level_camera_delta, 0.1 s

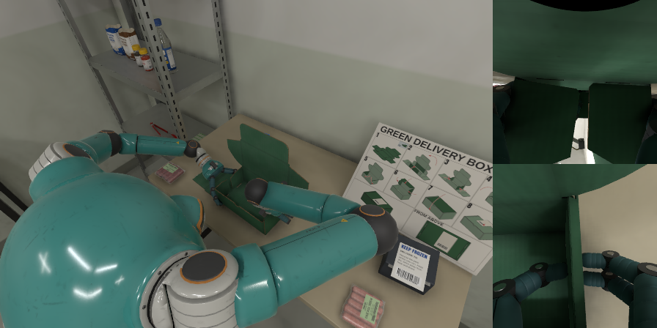R 60 758 532, 30 90 33, 73 0 -68, 11, tips 0 -15 129, 12 13 128, -12 14 129. L -108 768 650, 68 45 -58, 65 0 76, 126, tips 0 91 136, 12 -70 145, -12 -85 140. Base. Camera 1573, -5 70 72, 100 7 0

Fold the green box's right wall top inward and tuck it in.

R500500500500500500489t500513491i500490497m500489496 L500502498499501499500t500494504i500506502m500502501 B500500500
